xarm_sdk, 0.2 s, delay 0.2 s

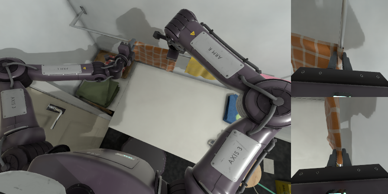R 649 -121 421, 37 5 -93, 92 -14 36, 15. L 680 98 421, 97 -15 -19, 19 -2 98, 14. Base. Camera 215 -129 988, 29 16 -94, 23 -97 -9
right.set_servo_cartesian([649.4, -121.4, 421.3, 158.5, -5.5, 83.4])
right.set_gripper_position(113)
left.set_servo_cartesian([680.2, 98.4, 420.5, 101.1, 0.3, 81.3])
left.set_gripper_position(111)
base.move(0.0, 0.0, 0.0)

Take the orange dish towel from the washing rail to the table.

right.set_servo_cartesian([646.3, -121.5, 433.0, 158.0, -5.6, 83.4])
right.set_gripper_position(90)
left.set_servo_cartesian([669.1, 99.5, 423.7, 101.0, 0.4, 81.4])
left.set_gripper_position(91)
base.move(0.0, 0.2, 0.0)
